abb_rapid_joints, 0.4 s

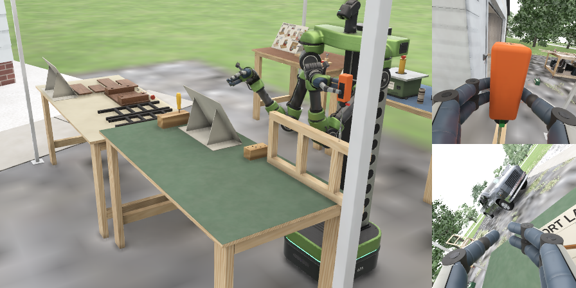R joints 41 8 136 99 -67 91, 535 -337 1168, 97 22 -6, 11 -70 -71, 12, tips 0 -15 146, 12 14 147, -12 14 147. L joints -4 42 127 -59 -89 105, 515 420 1289, -9 99 -12, 100 9 1, 35, tips 0 28 145, 12 -24 145, -12 -24 145. Torso joints 500. Base. Camera 1955 1692 1815, -51 -77 -38, -84 55 0
T_ROB_R: MoveAbsJ [41.3,8.5,136.1,99.5,-66.8,91.0], vmax, fine, tool0;
T_ROB_R: g_MoveTo 12.3;
T_ROB_R: Set_thumb [0.0,-15.2,145.6];
T_ROB_R: Set_index [11.5,14.3,146.7];
T_ROB_R: Set_middle [-11.5,14.2,146.7];
T_ROB_L: MoveAbsJ [-4.2,42.0,127.0,-58.7,-89.3,104.5], vmax, fine, tool0;
T_ROB_L: g_MoveTo 35.2;
T_ROB_L: Set_thumb [0.0,27.9,145.2];
T_ROB_L: Set_index [11.5,-24.3,145.4];
T_ROB_L: Set_middle [-11.5,-24.4,145.0];
Set_torso [499.8];
Set_base [0.0,0.0,0.0];

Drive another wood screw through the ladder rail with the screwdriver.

T_ROB_R: MoveAbsJ [41.3,8.4,136.1,99.6,-66.8,90.9], vmax, fine, tool0;
T_ROB_R: g_MoveTo 12.8;
T_ROB_R: Set_thumb [0.0,-15.3,145.6];
T_ROB_R: Set_index [11.5,14.8,146.8];
T_ROB_R: Set_middle [-11.5,14.7,147.1];
T_ROB_L: MoveAbsJ [-4.2,40.4,127.4,-58.7,-88.7,105.4], vmax, fine, tool0;
T_ROB_L: g_MoveTo 20.5;
T_ROB_L: Set_thumb [0.0,-8.0,129.3];
T_ROB_L: Set_index [11.5,4.2,132.9];
T_ROB_L: Set_middle [-11.5,4.1,132.6];
Set_base [0.1,0.3,0.0];
